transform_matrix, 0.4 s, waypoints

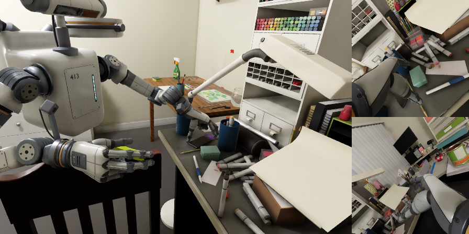R 454 -185 992, 57 81 -15, 82 -55 15, 96, tips 15 -12 123, 24 105 124, 6 106 125, -10 40 67, -21 39 59. L 501 205 839, 15 -1 -99, -85 -50 -12, 96, tips 15 12 123, 24 -105 124, 6 -106 125, -10 -40 67, -21 -39 59. Camera 692 -516 1247, -37 84 -39, 91 41 3
right matrix: -0.041 0.821 0.569 0.454 0.209 -0.550 0.809 -0.185 0.977 0.152 -0.149 0.992; gripper: 0.096; thumb: 0.015 -0.012 0.123; index: 0.024 0.105 0.124; middle: 0.006 0.106 0.125; ring: -0.010 0.040 0.067; little: -0.021 0.039 0.059
left matrix: 0.498 -0.855 0.147 0.501 -0.863 -0.504 -0.006 0.205 0.079 -0.124 -0.989 0.839; gripper: 0.096; thumb: 0.015 0.012 0.123; index: 0.024 -0.105 0.124; middle: 0.006 -0.106 0.125; ring: -0.010 -0.040 0.067; little: -0.021 -0.039 0.059

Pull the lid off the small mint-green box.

right matrix: -0.041 0.822 0.569 0.454 0.209 -0.549 0.809 -0.186 0.977 0.152 -0.149 0.992; middle: 0.005 0.106 0.125
left matrix: 0.499 -0.852 0.158 0.533 -0.862 -0.506 -0.007 0.216 0.086 -0.133 -0.987 0.812; middle: 0.005 -0.106 0.125; ring: -0.010 -0.041 0.066
